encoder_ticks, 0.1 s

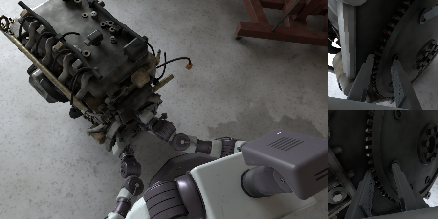R joints 16 -5 -63 87 29 -51 -79, 505 177 303, 70 38 -60, -55 -25 -80, 33. L joints -14 39 -40 106 34 -21 -7, 455 270 257, 91 -1 -42, -27 -79 -55, 33. Torso joints 252. Camera 78 272 1416, 34 -20 -92, -32 -94 8
2232,1993,1334,3039,2374,1468,1147,33,1891,2492,1596,3250,2437,1805,1971,33,252

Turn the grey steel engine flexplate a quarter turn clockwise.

2233,1992,1334,3032,2373,1477,1149,0,1894,2491,1596,3246,2435,1805,1973,0,252
